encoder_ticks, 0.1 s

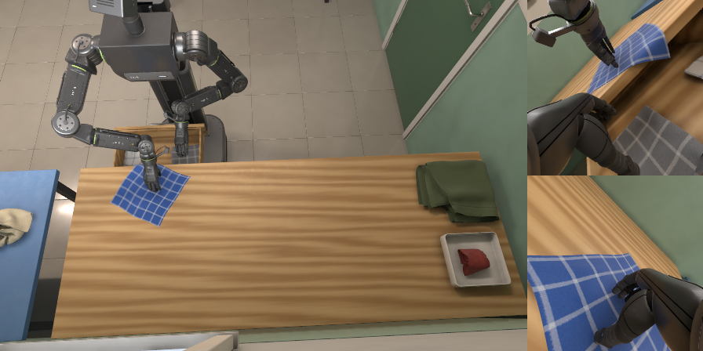R joints 78 19 -117 102 30 -70 108, 483 -16 793, 1 0 -100, 100 0 1, 58, tips 12 4 105, 18 75 106, 3 75 105, -11 76 103, -23 77 91. L joints -13 30 -53 130 -30 -71 57, 299 71 762, 14 -1 -99, -98 11 -14, 75, tips 12 5 105, 18 -83 106, 4 -83 105, -11 -83 102, -23 -82 89. Torso joints 724. Base. Camera 1063 432 2217, -38 2 -92, 5 100 0
2936,2263,716,3212,2385,1256,3277,58,12,4,105,18,75,106,3,75,105,-11,76,103,-23,77,91,1902,2394,1449,3531,1710,1237,2692,75,12,5,105,18,-83,106,4,-83,105,-11,-83,102,-23,-82,89,724,0,0,2048

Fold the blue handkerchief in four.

2931,2250,709,3244,2373,1220,3309,59,15,3,105,18,74,106,3,74,105,-11,76,103,-23,77,91,1902,2394,1449,3533,1711,1235,2691,74,12,5,105,18,-83,106,4,-83,105,-11,-83,102,-23,-84,89,723,0,0,2048
